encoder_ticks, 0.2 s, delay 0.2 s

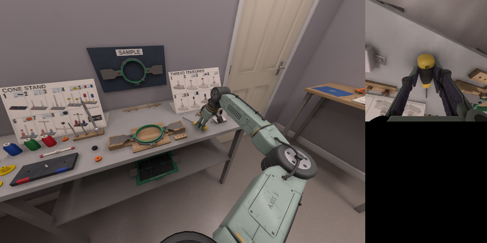R joints 51 93 -79 81 98 -82 -21, 854 -42 16, 21 27 -94, -79 62 0, 32. Torso joints 596. Base. Camera 243 10 481, 80 9 -59, 11 -99 0
2625,3103,1146,2969,3164,1110,1809,32,596,0,0,2048

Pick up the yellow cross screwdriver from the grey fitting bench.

2546,3205,1174,2871,3222,976,1751,0,595,0,0,2048
